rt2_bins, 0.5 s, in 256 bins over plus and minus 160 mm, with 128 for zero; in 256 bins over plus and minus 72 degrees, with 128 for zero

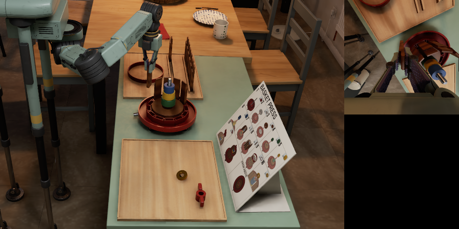R 563 -26 194, 1 0 -100, 92 -38 0, 11. Base. Camera 525 -1712 1187, 7 80 -59, 100 -4 7

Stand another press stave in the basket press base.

0 132 75 126 128 128 121 255 128 128 128
